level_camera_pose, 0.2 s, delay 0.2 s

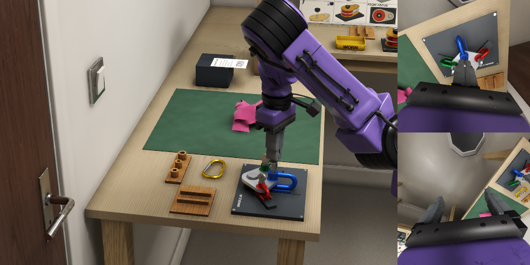R 514 488 1451, 0 100 0, -89 0 -47, 94. L 175 734 1359, 0 100 0, -62 0 -78, 4. Camera 839, 0 45 89, 100 0 0
R628622613500600500411500453094 L544683590500600500438500422004

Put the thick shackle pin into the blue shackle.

L544687590500600500438500422000
